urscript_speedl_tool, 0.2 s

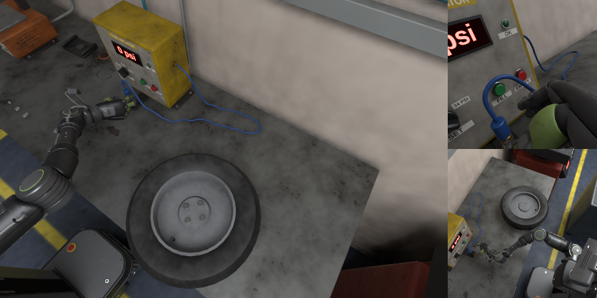R -394 722 645, 2 49 87, 100 0 -3, 48, tips 16 18 114, 26 82 114, 7 83 114, -12 46 63, -26 44 58. Camera 817, 0 87 50, 100 0 0

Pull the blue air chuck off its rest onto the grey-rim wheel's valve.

speedl(in_tool([0.036, -0.011, 0.119, 0.00, 0.00, 0.00]), a=5)
rq_move(108)
set_thumb([0.000, 0.000, 0.000])
set_index([0.000, 0.000, 0.000])
set_middle([0.000, 0.000, 0.000])
set_ring([0.000, 0.000, 0.000])
set_little([0.000, 0.000, 0.000])
